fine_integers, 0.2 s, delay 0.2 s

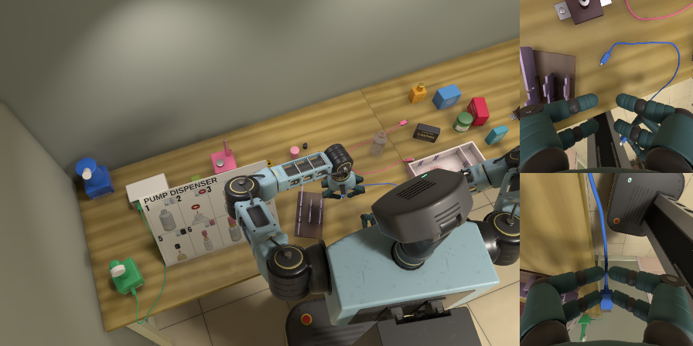R 263 -72 56, -10 46 -88, -97 -23 0, 3, tips 19 -10 109, 19 10 109, -19 13 111, -19 -13 111. L 400 -15 118, -7 -19 -98, -12 -97 20, 19, tips 19 18 109, 19 -17 108, -19 -17 108, -19 17 108. Base. Camera -180 310 1472, 46 -4 -89, -16 -99 -3
26336,-7232,5646,-21829,17313,5393,323,1857,-961,10912,1857,981,10921,-1857,1302,11095,-1857,-1310,11109,40011,-1524,11816,29359,-1861,-830,1878,1860,1813,10866,1857,-1685,10811,-1857,-1708,10801,-1857,1713,10795,0,0,0

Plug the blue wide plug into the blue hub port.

26341,-7252,5643,-21832,17305,5394,328,1857,-967,10907,1857,991,10913,-1857,-796,9047,-1857,795,9052,45867,-5211,5723,29400,-9934,488,2058,1860,1869,10901,1857,-1817,10869,-1857,-1841,10860,-1857,1845,10854,-5,-2,-1
